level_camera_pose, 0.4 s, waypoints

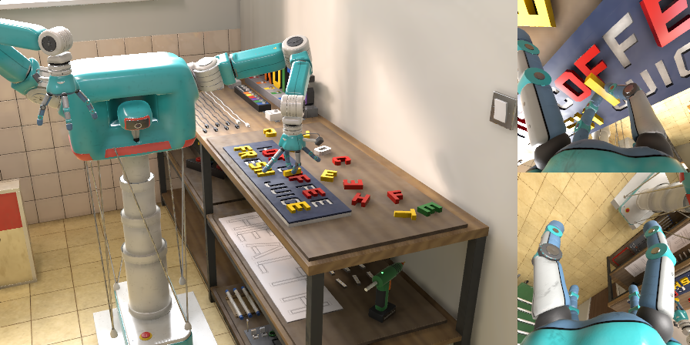R -538 521 1590, 0 100 0, 94 0 34, 126, tips 0 -73 123, 72 0 123, 0 72 123, -72 0 123. L 96 771 1791, -1 100 0, 45 0 -90, 8, tips 0 11 123, 99 0 106, 0 -10 124, -100 0 105. Base. Camera 844, -1 40 92, 100 2 0
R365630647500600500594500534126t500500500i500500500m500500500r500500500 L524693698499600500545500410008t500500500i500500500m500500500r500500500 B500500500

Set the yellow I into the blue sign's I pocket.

L518694675499600500536500407000t500495497i501500499m500508496
